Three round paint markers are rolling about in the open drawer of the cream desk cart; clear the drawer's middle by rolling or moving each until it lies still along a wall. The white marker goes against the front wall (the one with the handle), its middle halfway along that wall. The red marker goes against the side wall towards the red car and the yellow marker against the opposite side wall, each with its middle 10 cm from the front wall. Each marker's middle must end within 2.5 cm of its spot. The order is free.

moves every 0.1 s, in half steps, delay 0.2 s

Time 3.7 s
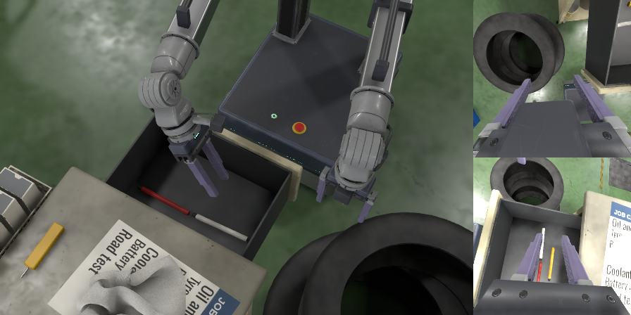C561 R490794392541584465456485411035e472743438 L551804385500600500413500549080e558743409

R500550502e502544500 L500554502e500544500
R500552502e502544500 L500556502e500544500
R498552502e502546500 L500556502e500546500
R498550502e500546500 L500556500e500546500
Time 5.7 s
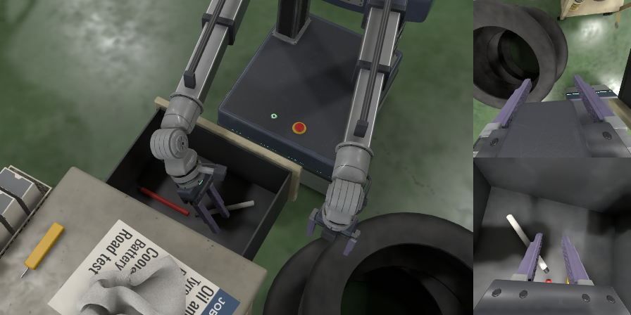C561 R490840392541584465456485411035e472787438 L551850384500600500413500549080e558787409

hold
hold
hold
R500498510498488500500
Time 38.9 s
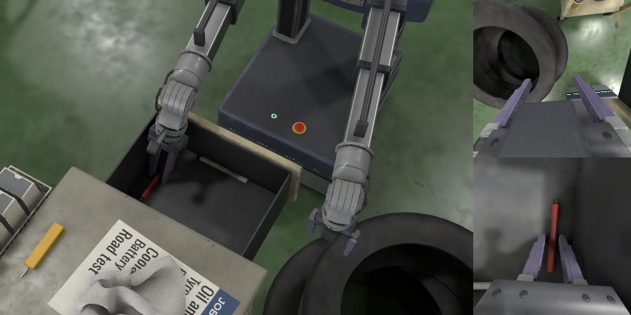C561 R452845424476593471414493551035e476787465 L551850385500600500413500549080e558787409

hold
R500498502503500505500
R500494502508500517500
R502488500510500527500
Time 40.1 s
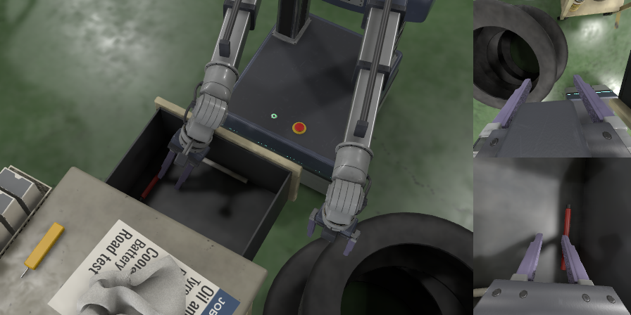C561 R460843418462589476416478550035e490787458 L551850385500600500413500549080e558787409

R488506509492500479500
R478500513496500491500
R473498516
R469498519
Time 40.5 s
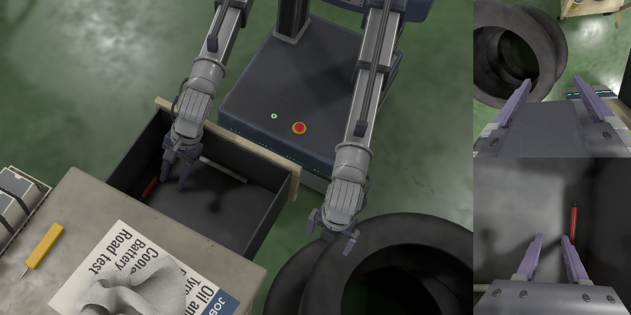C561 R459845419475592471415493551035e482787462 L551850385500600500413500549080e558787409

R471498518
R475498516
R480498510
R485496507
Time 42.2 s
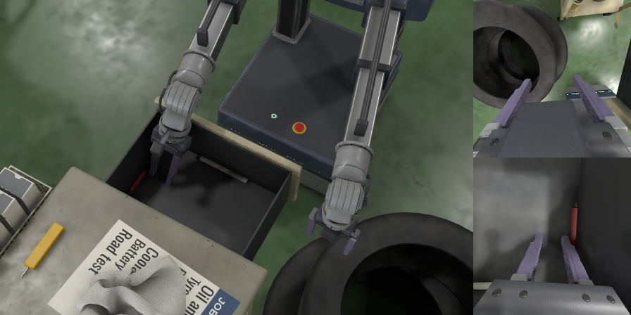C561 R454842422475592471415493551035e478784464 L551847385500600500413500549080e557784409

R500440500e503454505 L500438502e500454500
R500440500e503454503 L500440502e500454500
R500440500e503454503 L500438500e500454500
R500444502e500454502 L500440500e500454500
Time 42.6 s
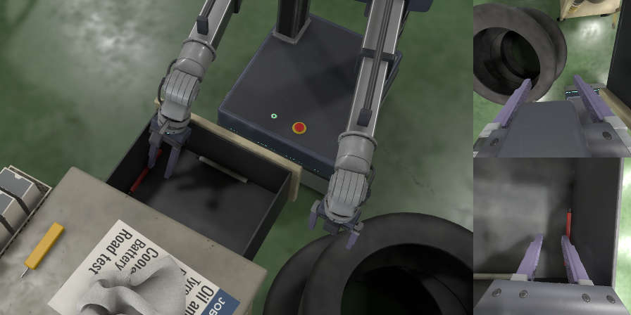C561 R454832422474592470415493551035e478774465 L551837385500600500413500549080e558774409

R500442502e500454502 L500438502e500454500
R500440502e500454502 L500436502e500454502
R500444502e500454502 L500440502e500454500
R500442502e500454500 L500438502e500454500
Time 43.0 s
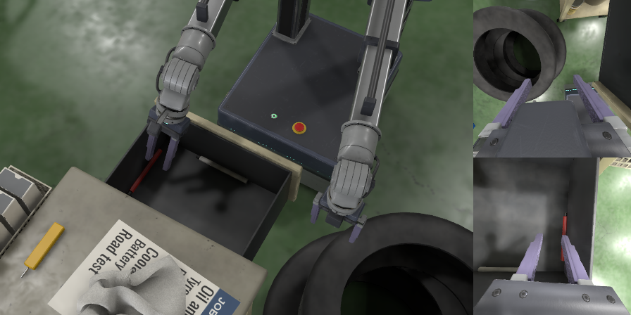C561 R454822422474591469415492551035e478764465 L551827385500600500413500549080e558764409

R498442502e500454502 L500438502e500454500
R498442502e500454502 L500438500e500454500
R500446502e498454498 L500442500e500454500
R500454500e494454493 L500450502e500454500
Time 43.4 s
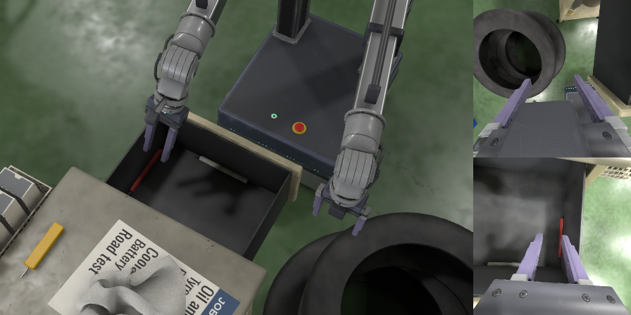C561 R454812422474591470415492552035e478754465 L551817385500600500413500549080e558754409

R500468500e495466495 L500464502e500466502
hold
R500498502
hold
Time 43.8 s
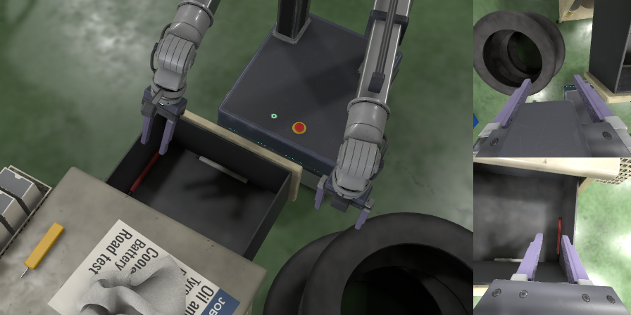C561 R454805422475592471415493551035e478747464 L551810385500600500413500549080e558747409

hold
R500496502 L498496502
hold
hold
hold
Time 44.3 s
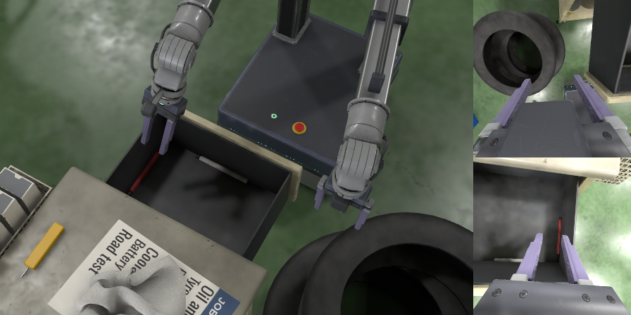C561 R454806422475592471415493551035e478748464 L551811385500600500413500549080e558748409

hold
hold
hold
hold
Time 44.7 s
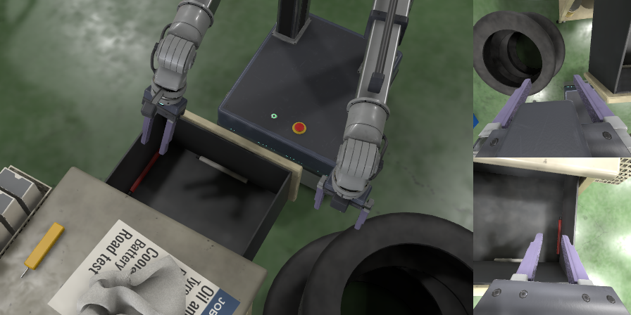C561 R454806422475592471415493551035e478748464 L551811385500600500413500549080e557748409

hold
hold
hold
hold
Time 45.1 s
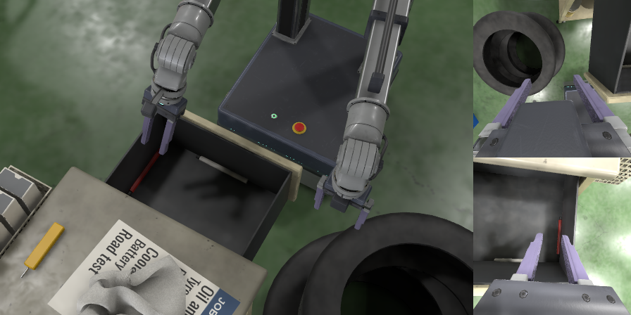C561 R454806422475592471415493551035e478748464 L551811385500600500413500549080e557748409

done
